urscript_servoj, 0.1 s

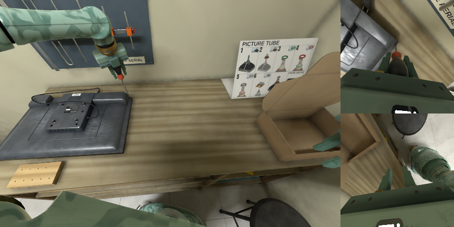R joints 102 81 -75 136 -122 124 102, 354 -329 968, -1 1 -100, -100 0 1, 30. L joints 120 47 -115 84 119 -86 103, 613 335 922, 19 7 -98, 67 -74 7, 35. Torso joints 236. Base. Head 11 53. Camera 183 14 1262, 59 12 -80, 20 -98 0
servoj([1.7796, 1.4219, -1.3109, 2.3739, -2.1372, 2.1673, 1.7817]) # right
rq_move(186) # right
servoj([2.0971, 0.8258, -2.0132, 1.4725, 2.0733, -1.5085, 1.8023]) # left
rq_move(175) # left
set_torso([0.236])
set_base([0.000, 0.000, 0.0000])
set_head([0.2001, 0.9214])

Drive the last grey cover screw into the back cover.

servoj([1.7808, 1.4181, -1.3109, 2.3712, -2.1385, 2.1700, 1.7814]) # right
servoj([2.0186, 0.8565, -1.9054, 1.4619, 2.0542, -1.5284, 1.2405]) # left
rq_move(255) # left
set_base([0.000, 0.000, -0.0003])
